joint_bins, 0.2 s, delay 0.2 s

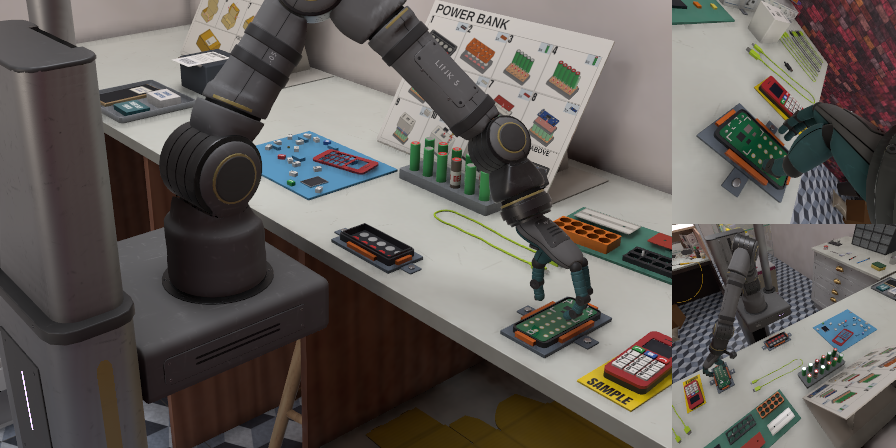R joints -3 30 -45 115 -25 23 77, 370 -324 45, 1 0 -100, 1 -100 0, 41, tips 13 12 104, 18 67 105, 3 65 105. Torso joints 507. Base. Camera -480 -923 640, 56 70 -44, 78 -63 0

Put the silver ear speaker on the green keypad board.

128 128 128 128 128 128 128 192 128 123 127 127 132 126 129 125 115 128 128 128 128
